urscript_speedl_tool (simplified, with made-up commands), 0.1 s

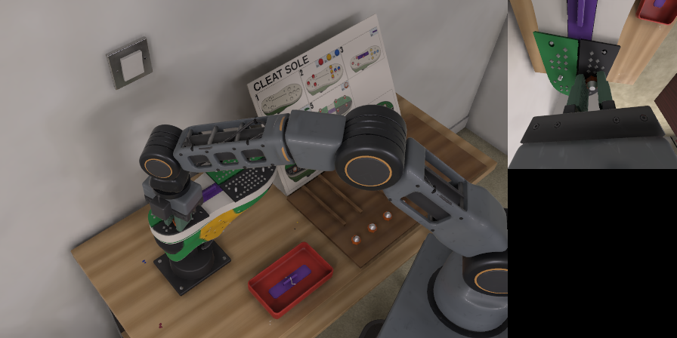R -155 892 625, 0 100 0, 86 0 -51, 18. Camera 1118, -1 77 64, 100 1 0

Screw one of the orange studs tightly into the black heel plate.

speedl(in_tool([0.000, 0.000, 0.000, -0.01, 0.01, 2.17]), a=5)
rq_move(255)
